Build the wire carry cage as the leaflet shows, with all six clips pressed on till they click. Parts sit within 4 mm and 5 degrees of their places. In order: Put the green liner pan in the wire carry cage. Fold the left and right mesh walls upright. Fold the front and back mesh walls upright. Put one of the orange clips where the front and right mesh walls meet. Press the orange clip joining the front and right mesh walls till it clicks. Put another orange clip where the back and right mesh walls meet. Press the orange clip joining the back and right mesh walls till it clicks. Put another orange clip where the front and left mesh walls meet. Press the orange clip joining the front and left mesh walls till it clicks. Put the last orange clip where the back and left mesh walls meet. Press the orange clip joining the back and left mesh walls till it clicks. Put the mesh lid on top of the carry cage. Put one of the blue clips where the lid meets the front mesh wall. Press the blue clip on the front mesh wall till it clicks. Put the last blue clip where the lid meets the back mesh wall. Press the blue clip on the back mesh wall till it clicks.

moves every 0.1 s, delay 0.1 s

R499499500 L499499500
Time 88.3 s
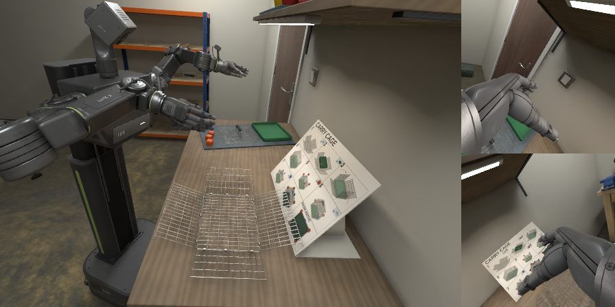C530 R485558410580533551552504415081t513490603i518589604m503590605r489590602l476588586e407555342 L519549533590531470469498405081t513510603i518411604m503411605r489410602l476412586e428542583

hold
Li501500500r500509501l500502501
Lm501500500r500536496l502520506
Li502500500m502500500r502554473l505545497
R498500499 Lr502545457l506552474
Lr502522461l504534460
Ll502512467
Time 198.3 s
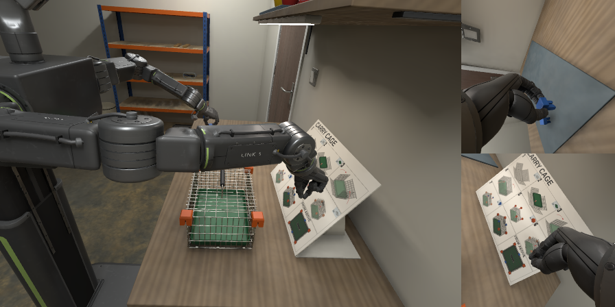C530 R553594368500600500585500553000t511534603i520539604m505541605r492535550l482534545e464545330 L481615525491588546402500480016t513474604i520446605m506447605r492466549l482467544e395548522

L513485437499502500500
L511486436499502500500
Re500501502 L509486436500503500500e544490488
L508486436e547487484
L508486435500503500500e553473478
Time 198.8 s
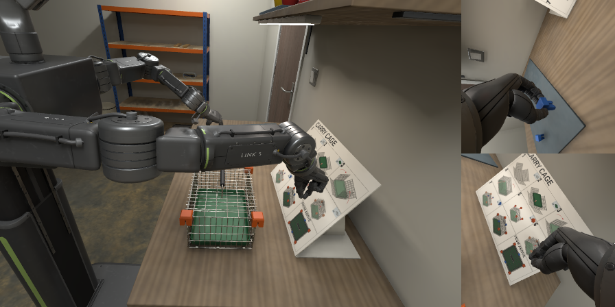C530 R553594368500600500585500553000t511534603i520539605m505541605r492535550l482534545e464545330 L487609497492588546401500484015t513474604i519446605m506447605r492466548l482466543e411546519

L506487434e560458467
Ri500501500 L504486436500502500500e559447459
L502486437500502500500e556447450
L500488437e550454446
L499489436500502500500e545461440
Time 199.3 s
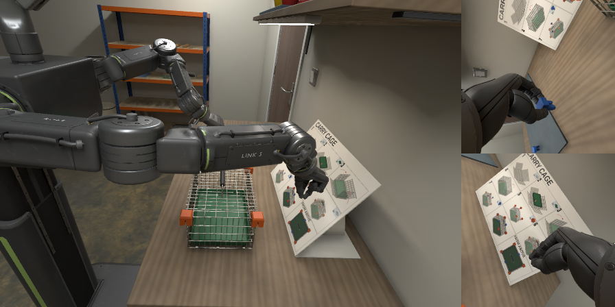C530 R553594368500600500585500553000t511534603i519539604m505541605r492535550l482534545e464545330 L490603469495588547401500488015t513474604i519446605m506447605r492465548l482466543e435529504

L498489435500502500500e539466438
L497490434500502501500e533468434
L495490434499502501500e526468428
L493491434499503500500e517465422
L491492435e510469420
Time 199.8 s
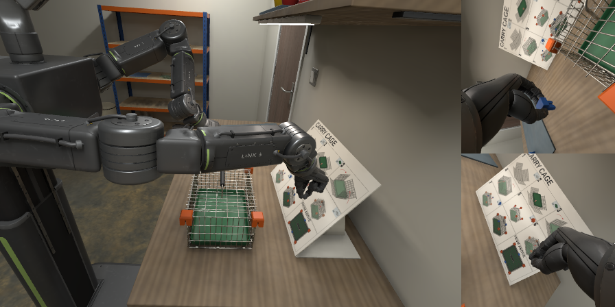C530 R553594368500600500585500553000t511534603i519539604m505541605r492535550l482534545e464545330 L489599441495588547400500490015t513474604i519446605m506447605r492465548l482466543e451513476

L489493435500502500500e506481428
L488494436500502500500e505492437
L486496436500503500500e502498442
L484499437e505508450
L482502439499502500500
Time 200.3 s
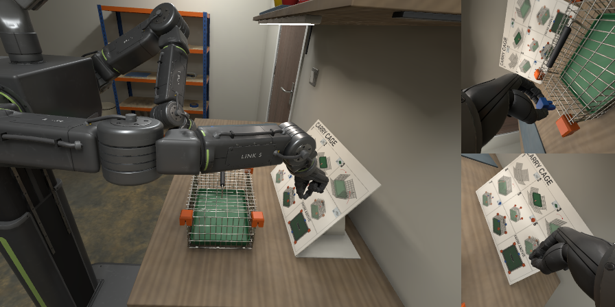C530 R553594368500600500585500553000t511534603i519539604m505541605r492535550l482534545e464545330 L484596412498588548400500494015t513474604i519446605m506447605r492465548l482466543e453504445

Rt500501499 L483506449499502500500
L486510461e501513466
L490510477e500509477
Ri501502501 L495506489499501500500
L498503497
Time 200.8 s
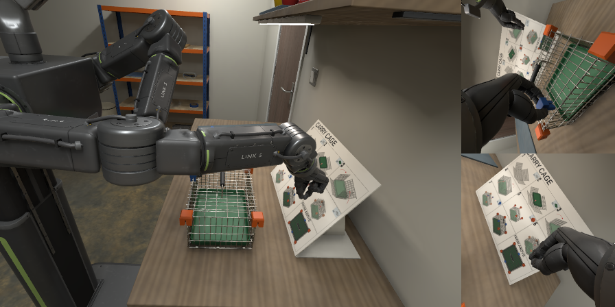C530 R553595368500600500585500553000t511534602i519539604m505541604r492535550l482534545e464545330 L478599391499588548400500496015t513474604i519446605m506447605r492465548l482466543e454510427

Rt500502500
L499500501
hold
hold
Ri500499499
Ri499499499
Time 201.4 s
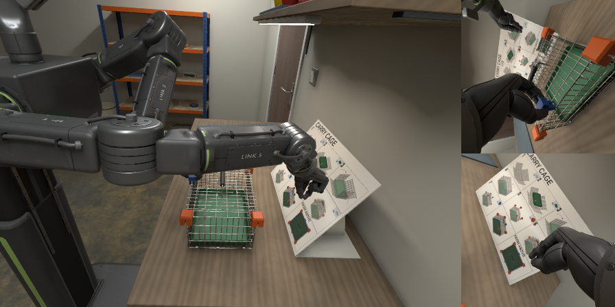C530 R553595368500600500585500553000t512534603i520541605m505541605r492535550l482534545e464545330 L478600390499588547400500497015t513474604i519446605m506447605r492465548l482466543e454510426

L499500503
hold
L498500503
Ri500498500
hold
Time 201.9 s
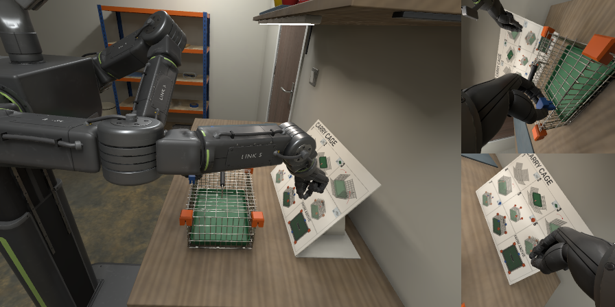C530 R553595368500600500585500553000t512534603i520541605m505541605r492535550l482534545e464545330 L477600391499588547400500497015t513474604i519446605m506447605r492465548l482466543e454510427

hold
L498502500500502498500
L497506500500504497500
L497512500500504497500
R496498501 L498515501t500491498i500505498m499505498r500499500
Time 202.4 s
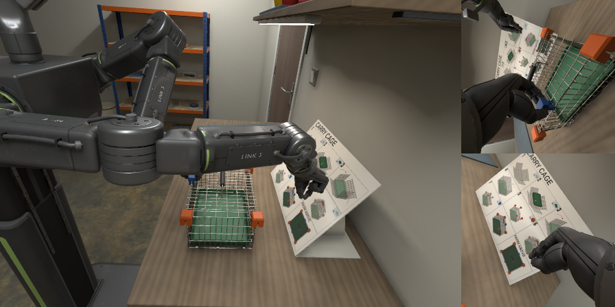C530 R553594368500600500585500553000t512534603i520540605m505541605r492535550l482534545e464545330 L477601391502588547400502500015t513474604i519446605m506447605r492465548l482466543e454510426

R487493504 L499513501t500497499i500502499m500502499
R475489508500499500500 L499508501t500501500i500499500m500499500r500501500
R458488512500498500500e490474460 L498502501t500501500i500498500m500498500r500501500
R445490515t499502500e487473458 L498497500t500501500i500497500m500498500
R437494517500498501500e485474462 L498488501t500502500i500497500m500497500
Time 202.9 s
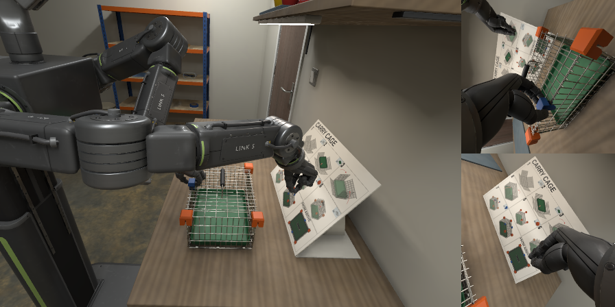C530 R545591371501600499584500554000t512534603i520540605m505541605r492535550l482534545e462540321 L477605391503588547400503501019t513476604i520445605m506445605r492466548l482466543e455513425

R435497519501497501500e486478470 L499482505t500505500i500495500m500494500r500500501l500500501
R435499519501497501500e487480476 L499482524t500507500i500494500m500493500l500500502e499487526
R435501520500497501500m500498500e488483481 L499487546500502500500r500499504l500501502e500485542
R436502520500497501500e490487486 L499494562r500500504l501501505e495478544
R436503521500497501500e492490489 L499499569501503500500e491478543
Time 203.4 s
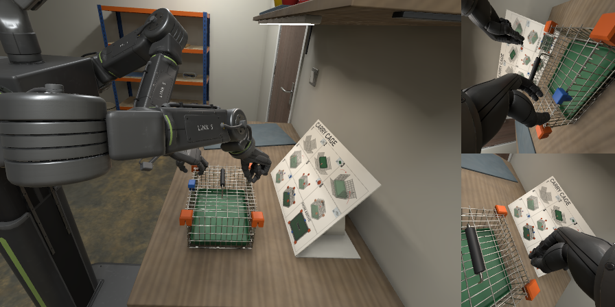C530 R517591379501600500582499557000t512534603i520540605m505541605r492535550l482534545e455529307 L477600400504588547400503502033t513483604i520438605m506438605r492466550l482466545e455508432

R436504519500497501500e494493492 L498502570501503500500e493487550
R436506518500497501500e497496497 L498504569501503500500r500500502
R437508519500497501500 L498506569501503501500l500500501
R439510519500497501500 L498507569501503501500e489510573
R447512516500497501500 L498508568500503501500r500500502e483529594
